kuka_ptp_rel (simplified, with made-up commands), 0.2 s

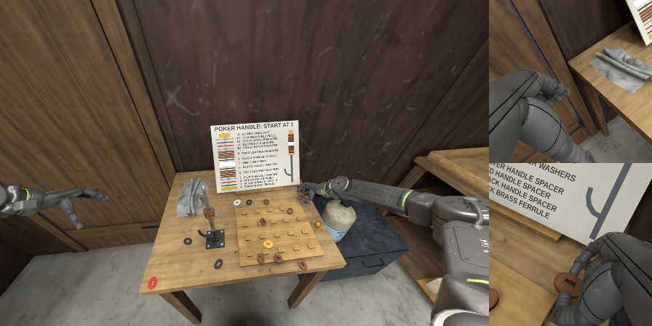R joints 67 65 -100 74 133 -21 -20, 561 -370 27, 1 44 -90, 100 2 2, 12, tips 15 21 90, 15 56 92, 5 37 56, -8 34 51, -18 34 45. L joints 110 78 -120 94 117 -44 -6, 521 369 202, -9 -33 -94, -97 26 0, 81, tips 13 10 103, 18 -89 104, 3 -90 105, -11 -90 102, -24 -88 86. Torso joints 719. Base. Camera 138 -18 621, 76 -16 -62, -21 -98 0

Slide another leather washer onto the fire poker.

R: PTP_REL {A1 14.48, A2 1.79, A3 -13.62, A4 10.84, A5 -17.16, A6 3.78, A7 22.94}
R: GRIP(0.0)
R: SET_thumb({thumb_x 0.1, thumb_y 1.3, thumb_z -0.1})
R: SET_index({index_x 0.2, index_y -1.4, index_z -0.7})
